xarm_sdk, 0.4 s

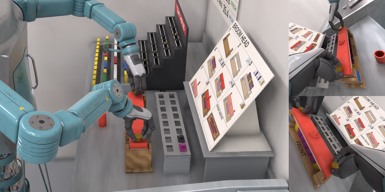R 509 -159 121, 0 0 -100, 92 39 0, 17, tips 14 31 124, 24 63 125, 6 62 125. L 509 130 122, 0 1 -100, -50 87 1, 17, tips 15 -31 125, 25 -64 125, 6 -62 125. Base. Camera 461 -1185 899, 5 85 -52, 100 -5 2
right.set_servo_cartesian([508.7, -159.3, 120.7, 179.9, 0.0, 112.7])
right.set_gripper_position(150)
right.move_thumb(14.0, 30.7, 123.9)
right.move_index(23.8, 63.5, 125.1)
right.move_middle(6.2, 61.8, 124.9)
left.set_servo_cartesian([508.8, 129.6, 122.4, 179.3, 0.1, -150.2])
left.set_gripper_position(150)
left.move_thumb(14.8, -31.0, 124.5)
left.move_index(24.6, -63.6, 125.1)
left.move_middle(6.2, -62.4, 125.0)
base.move(0.0, 0.0, 0.0)

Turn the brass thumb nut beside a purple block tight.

right.set_servo_cartesian([510.3, -158.3, 121.4, 179.9, -0.1, 71.6])
right.set_gripper_position(19)
right.move_thumb(16.7, 40.4, 121.1)
right.move_index(23.3, 59.0, 123.8)
right.move_middle(6.0, 57.8, 122.8)
left.set_servo_cartesian([508.7, 128.7, 122.3, 179.7, 0.1, -191.3])
left.set_gripper_position(22)
left.move_thumb(15.8, -42.0, 121.5)
left.move_index(23.4, -57.4, 123.3)
left.move_middle(6.1, -57.8, 123.3)
base.move(0.0, 0.1, 0.0)
